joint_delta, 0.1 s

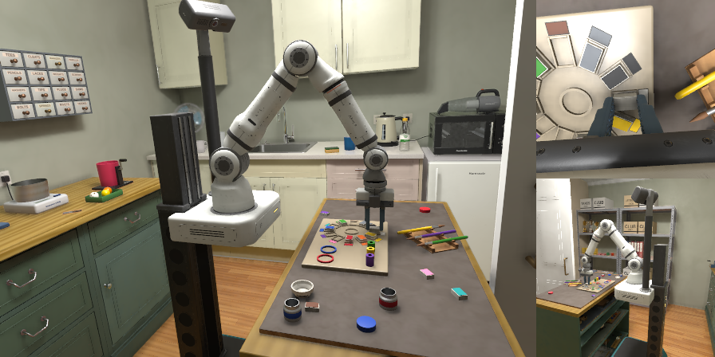R joints -7 34 117 1 29 -86, 525 58 51, -1 1 -100, 100 3 0, 30. Torso joints 560. Base. Camera 586 -1019 486, -35 91 -24, 94 34 -7

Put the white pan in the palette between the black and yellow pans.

R515497503557500435497
